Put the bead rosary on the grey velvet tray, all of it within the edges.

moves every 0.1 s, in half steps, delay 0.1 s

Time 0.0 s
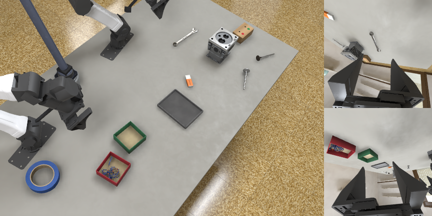C557 R454751399562573528453506588075 L519750534557582507469514594075

hold
R504500493500506500500
R512498481499514502500
R528494460501528503500
R543492439501544503484
R556500419504562502500
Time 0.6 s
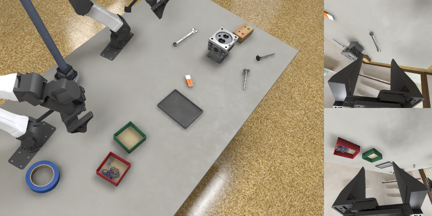C557 R458750392564575518467506594059 L519750534557582507469514594075

R564510405504578500484
R565524398504588497500
R565540398503594495491
R556556410502590492500
R546566425501582489500
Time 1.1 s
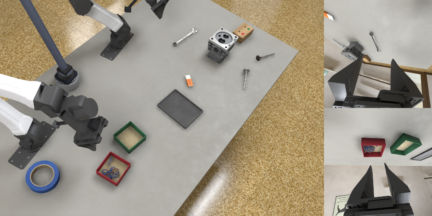C557 R472758370563574476534503594034 L519750534557582507469514594075

R532558447500564491500
R520546466499544493500
R511528479498526495500
R506516489
hold
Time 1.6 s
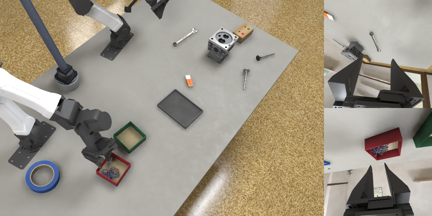C557 R477768362555571456563500578034 L519750534557582507469514594075

hold
R503502499
R510508498499500497500
R519516499500500496500
R527528496500496491500
R529536497500496491500
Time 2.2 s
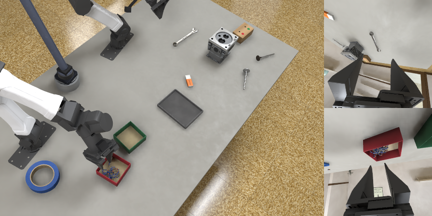C557 R479770362556570455563500578034 L519750534557582507469514594075

R525540500501496494500
R517540498
R509538500
R504536500
R503534499
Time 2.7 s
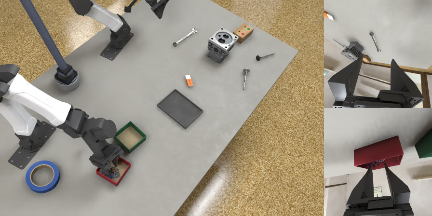C557 R483779361559568457561497579034 L519750534557582507469514594075

R500528500
R496522503
R494514503501498503490
R488516505503498506490
R488514505503498506490
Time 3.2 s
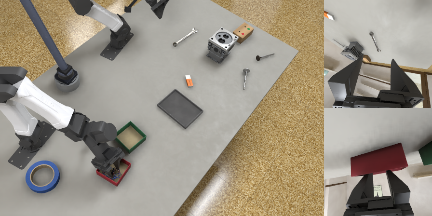C557 R484782361561566456561496579024 L519750534557582507469514594075

R490512506503498506490
R490512506502498505490
R489512503502498505493
R489512503
R490512506503498506497
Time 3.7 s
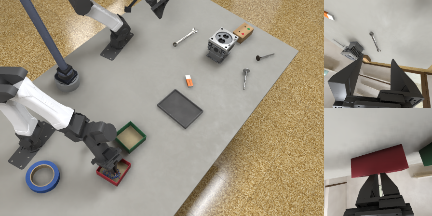C557 R484782360561565456561496579008 L519750534557582507469514594075

hold
hold
hold
hold
R490498506503498508507
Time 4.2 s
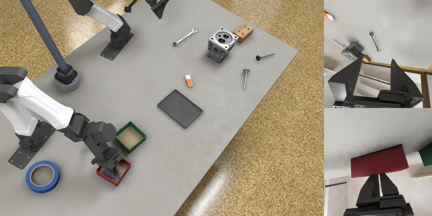C557 R484782361561565456561496579006 L519750534557582507469514594075

R488482505
R489460503503498506505
R495440504502496501500
R498420504499494497500
R499406502496490495500
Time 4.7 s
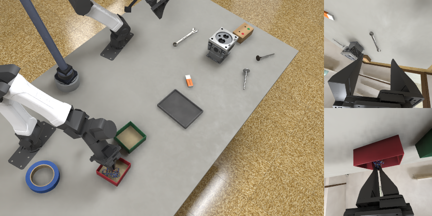C557 R483774361560567457560497580006 L519750534557582507469514594075

R499394502492486494500
R496386503492484494500
R495384504492484494500
R496386503494486495500
R496396503494486495500
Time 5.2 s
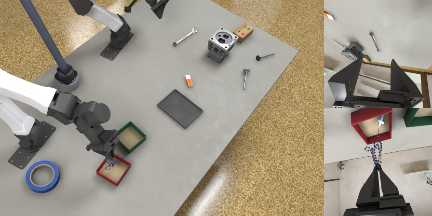C557 R483748361568561460552498586006 L519750534557582507469514594075

R499406502494488495500
R498428504495490497500
R499452502496494498500
R497476501498496499500
hold
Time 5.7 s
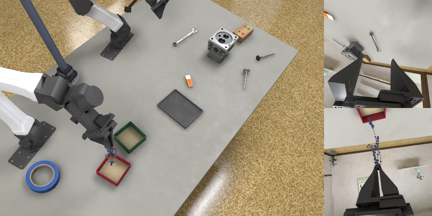C557 R483731361573557463546500589006 L519750534557582507469514594075

hold
hold
hold
hold
hold
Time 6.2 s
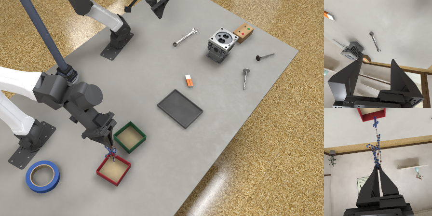C557 R483730361573557463546500589006 L519750534557582507469514594075

R505498507
R511498513500496500500
R522500523500494500500
R534500538500492500500
R549498553499490497500
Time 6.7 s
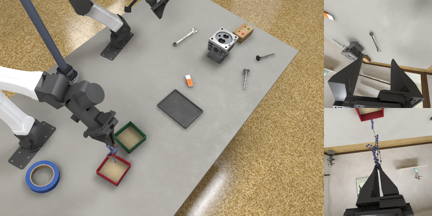C557 R486730365574558465543500590006 L519750534557582507469514594075

R561496564499486497500
R573496577499484497500
R582494586499482497500
R584496589499482497500
R584498589500482496500
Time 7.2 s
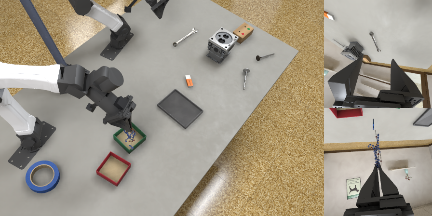C557 R501730382578557474531500595006 L519750534557582507469514594075

R582500588500484496500
R584498589499484497500
R584498589499482497500
R582498588499482497500
R582500588499482497500
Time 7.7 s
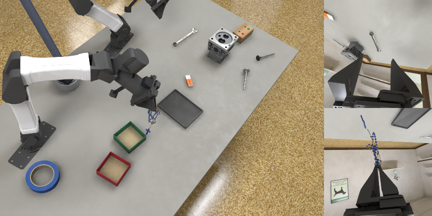C557 R521730403582555486517500599006 L519750534557582507469514594075

R582500588499482497500
R579502587498482499500
R571504580498482499500
R562504571499484502500
R554506565499486502500
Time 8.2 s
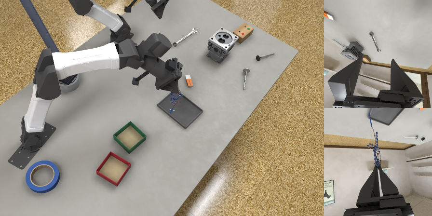C557 R539730422585553497504500600006 L519750534557582507469514594075

R545512555499488502500
R537520546498490504500
R527530535498492504500
R519542524498492504500
R512556515499494506500
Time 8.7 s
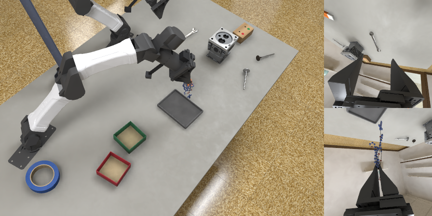C557 R549733433584553503497500600006 L519750534557582507469514594075

R508568511499496506500
R501574507499498506500
R495576504499498506500
R492574507500498504500
R492572507500500504500
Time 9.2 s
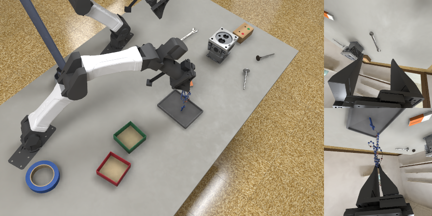C557 R549750435581558504495501600006 L519750534557582507469514594075

R489572508502500505500
R490570506503500504500
R490572506503500504500
R491572509500498504500
R491568509500498504500
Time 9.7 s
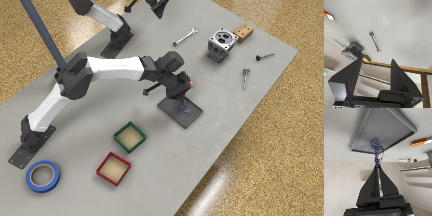C557 R547768436578562504495500600006 L519750534557582507469514594075

R492562507502500505500
R493546505
R497530505
hold
hold
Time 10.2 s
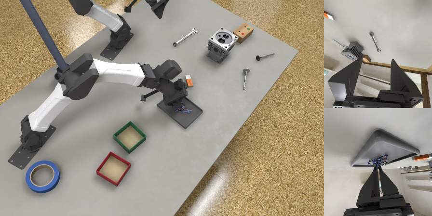C557 R546778437577564504495500600006 L519750534557582507469514594075

R496508503
hold
hold
R497508501
hold
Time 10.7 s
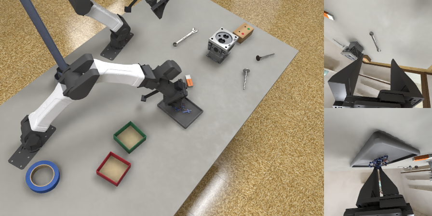C557 R546778437577563504495500600006 L519750534557582507469514594075

hold
R496508503501498503520
hold
hold
R497508501499500502500
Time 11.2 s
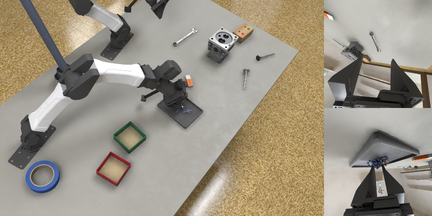C557 R546778437577563504495500600026 L519750534557582507469514594075

R496504500
R491490500
R487474500499500502504
R480454499
R474438498500500500524
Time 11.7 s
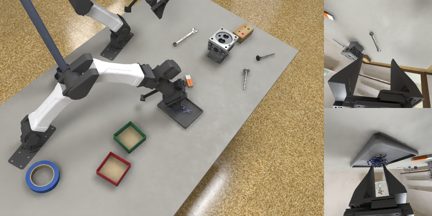C557 R544776437577564504494500600030 L519750534557582507469514594075

R465426498500500496500
R461424497501502494518
R457426496502502492500
R459430497499502493507
R465444498499500493500
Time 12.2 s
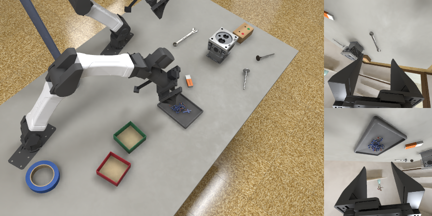C557 R536759437579561505494500600075 L519750534557582507469514594075

R477462497
R488482498
R495492497500502500500
R496498498
hold
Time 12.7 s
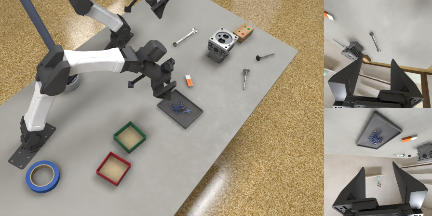C557 R532753437581559505494500600075 L519750534557582507469514594075

hold
hold
hold
hold
hold
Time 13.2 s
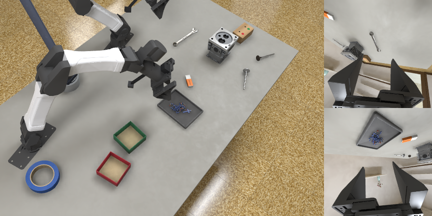C557 R532753437581559505494500600075 L519750534557582507469514594075

hold
hold
hold
hold
hold
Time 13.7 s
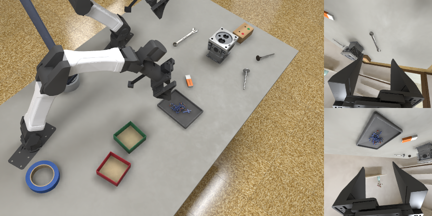C557 R532753437581559505494500600075 L519750534557582507469514594075

hold
hold
hold
hold
hold
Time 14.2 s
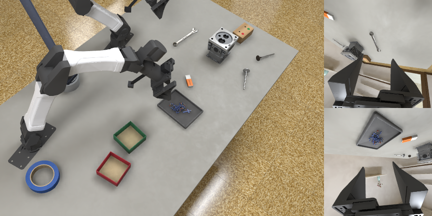C557 R532753437581559505494500600075 L519750534557582507469514594075

done
